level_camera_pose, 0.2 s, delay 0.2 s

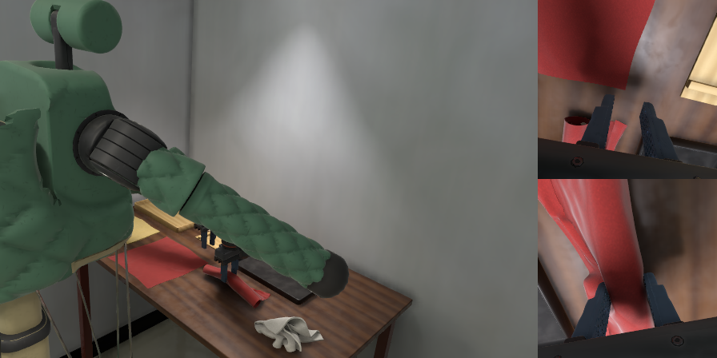R -59 908 1404, 0 100 0, -67 0 -75, 37. L -154 875 1565, 0 100 -1, 66 0 75, 31. Base. Camera 957, 3 35 94, 100 -9 0
R485727601500600500433500425037 L462719641500600499566500575031 B500500500

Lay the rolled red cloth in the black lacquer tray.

R487720604500600500433500425035
